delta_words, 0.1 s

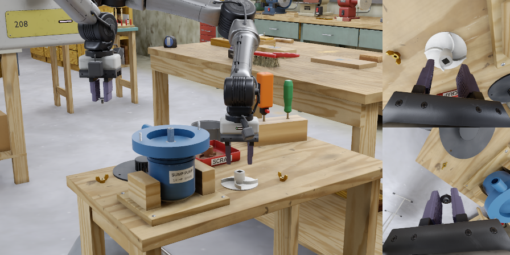R -232 295 1354, 0 100 0, 99 0 -14, 19. L 116 456 1320, 0 100 0, -100 0 6, 42. Base. Camera 526, 0 27 96, 100 2 0

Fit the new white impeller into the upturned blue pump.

R close 19 L down 5 tipaway 0
